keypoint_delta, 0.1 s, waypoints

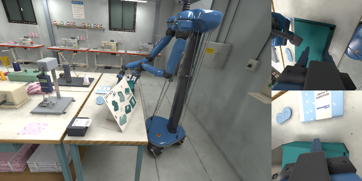R -176 609 1368, -32 88 -36, -13 34 93, 0. L 0 551 1365, -42 91 0, 91 42 2, 50. Base. Camera 1487, 3 44 90, 100 -7 0

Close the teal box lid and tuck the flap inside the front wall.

R499500500502502501502501501 L516499500493498500502501500 B500500500
